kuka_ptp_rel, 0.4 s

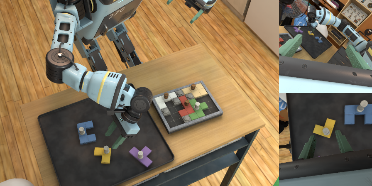R joints 123 48 -104 80 -110 106 136, 555 -468 903, -16 -57 -81, -96 28 -1, 49. L joints 66 31 -18 135 -91 58 12, 404 46 1125, 18 -98 -7, -91 -19 36, 110. Torso joints 381. Base. Camera 1064 -821 1984, -44 42 -79, 69 72 0

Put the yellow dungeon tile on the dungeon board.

R: PTP_REL {A1 -0.27, A2 1.68, A3 0.15, A4 -1.99, A5 -0.03, A6 -0.10, A7 -0.52}
